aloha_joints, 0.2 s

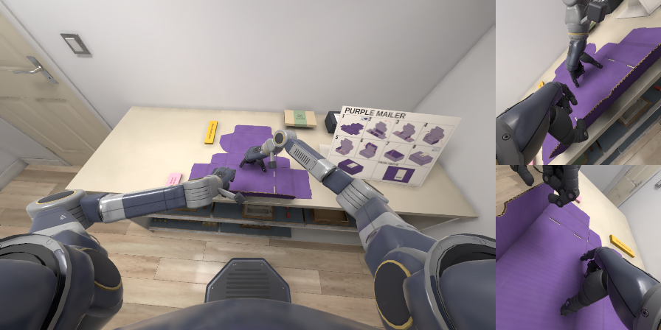R joints 20 53 -69 57 77 -60 -55, 553 -23 12, 1 0 -100, 23 97 0, 71, tips 16 -12 123, 15 105 124, 6 44 75, -10 40 66, -21 39 60. L joints 50 60 -113 117 14 -65 67, 419 72 74, 10 -3 -99, -94 31 -10, 18, tips 16 -24 107, 17 -70 108, 6 -44 75, -10 -40 66, -22 -40 59. Torso joints 601. Base. Head 0 54. Camera 102 0 653, 59 0 -81, 0 -100 0
[0.864, 1.048, -1.974, 2.045, 0.246, -1.135, 1.175, 0.19, 0.016, -0.024, 0.107, 0.017, -0.070, 0.108, 0.006, -0.044, 0.075, -0.010, -0.040, 0.066, -0.022, -0.040, 0.059, 0.349, 0.916, -1.203, 0.996, 1.348, -1.043, -0.952, 0.74, 0.016, -0.012, 0.123, 0.015, 0.105, 0.124, 0.006, 0.044, 0.075, -0.010, 0.040, 0.066, -0.021, 0.039, 0.060, 0.601, 0.000, 0.000, 0.000, 0.000, 0.941]

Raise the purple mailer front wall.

[0.996, 1.204, -1.998, 2.109, 0.426, -0.968, 1.023, 0.19, 0.017, -0.024, 0.106, 0.017, -0.070, 0.108, 0.007, -0.044, 0.074, -0.011, -0.040, 0.066, -0.021, -0.040, 0.060, 0.340, 0.891, -1.203, 0.953, 1.367, -1.035, -1.014, 0.59, 0.014, 0.007, 0.127, 0.020, 0.092, 0.127, 0.006, 0.043, 0.075, -0.010, 0.041, 0.066, -0.021, 0.038, 0.060, 0.600, 0.000, 0.000, 0.000, 0.001, 0.939]
